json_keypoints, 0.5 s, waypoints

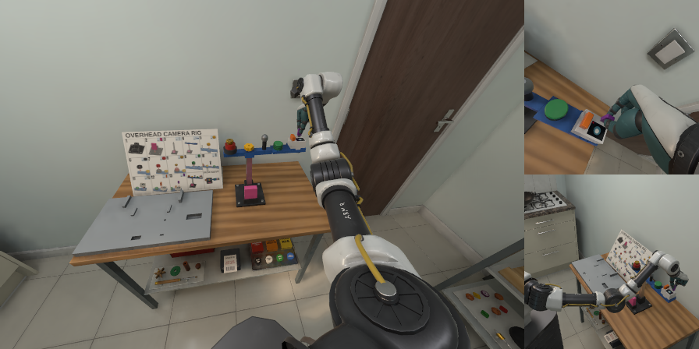R 510 -664 323, -1 4 -100, 86 -51 -3, 0, tips 15 37 124, 16 55 125, 6 45 63, -10 43 56, -22 42 51. Base. Head -41 36. Camera 93 -62 646, 56 -53 -63, -66 -75 5
{"arm": {"points": [511.4, -668.4, 442.6, 501.3, -658.8, 323.0, 518.4, -669.0, 322.4], "thumb": [15.1, 37.4, 123.7], "index": [16.2, 54.7, 125.4], "middle": [6.5, 45.1, 62.7], "ring": [-10.0, 43.1, 55.6], "little": [-21.9, 41.9, 51.1]}, "base": [0.0, 0.0, 0.000], "head": [-0.717, 0.629]}

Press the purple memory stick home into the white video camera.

{"arm": {"points": [512.1, -669.3, 432.9, 501.4, -659.2, 313.4, 518.6, -669.4, 312.6], "thumb": [19.2, 64.7, 111.0], "index": [22.2, 27.9, 111.5], "middle": [6.4, 45.0, 62.5], "ring": [-10.1, 43.4, 55.3], "little": [-21.1, 41.0, 51.0]}, "base": [-0.2, 0.3, 0.000], "head": [-0.715, 0.629]}
